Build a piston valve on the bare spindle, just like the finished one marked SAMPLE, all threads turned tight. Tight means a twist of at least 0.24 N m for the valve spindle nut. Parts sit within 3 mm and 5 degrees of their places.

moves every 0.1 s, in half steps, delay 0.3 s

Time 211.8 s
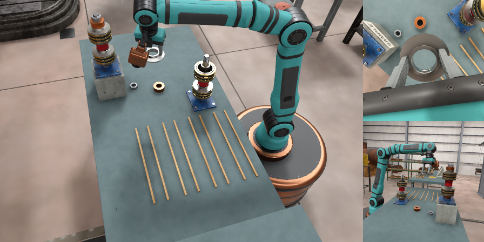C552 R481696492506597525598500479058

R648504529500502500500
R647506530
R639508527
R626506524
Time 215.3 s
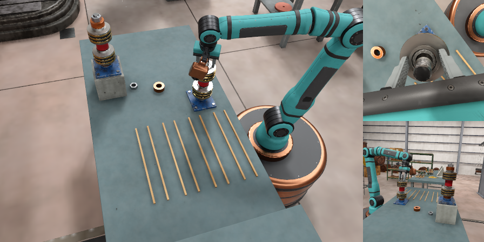C552 R536720502505597525598500479058

hold
hold
R502494499
R501472493
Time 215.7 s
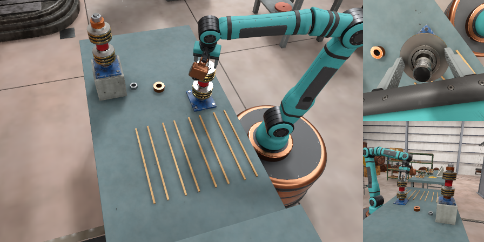C552 R536720502505597525598500479080

R498448483
R485432461500502500500
R470436439502502499500
R449474420504506498500
R433516411506510499500
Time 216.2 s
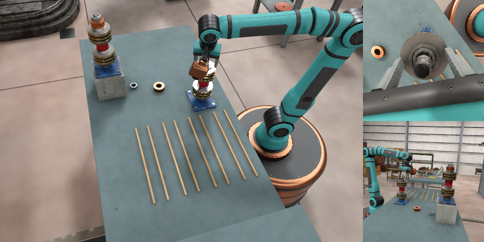C552 R536717501505597525598500479080

R419554418510516497500
R411576433512518496500
R405590462512520496500
R403598488512520496500
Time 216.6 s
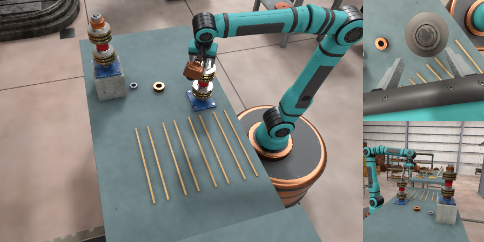C552 R529711491507596527597500477080

R403600511512520496500
R402600527512518496500
R405600543512518496500
R411598558512518496500
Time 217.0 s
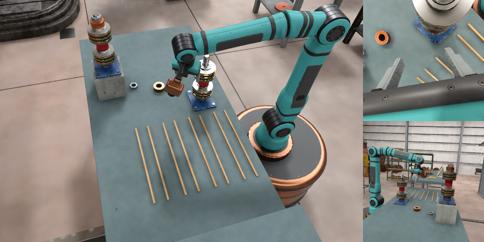C552 R514725483512594532594500466080

R420594573512520496500
R429590587511520495500
R439582597511518495500
R449576604511516495500
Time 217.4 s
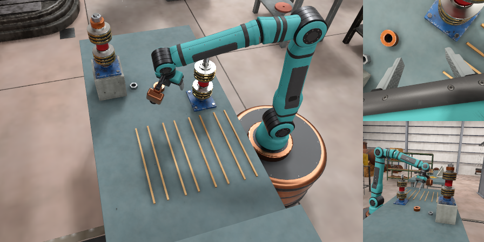C552 R498741488518591537590500457080

R459568601509514496500
R467558595507510496500
R475546580
R481534565
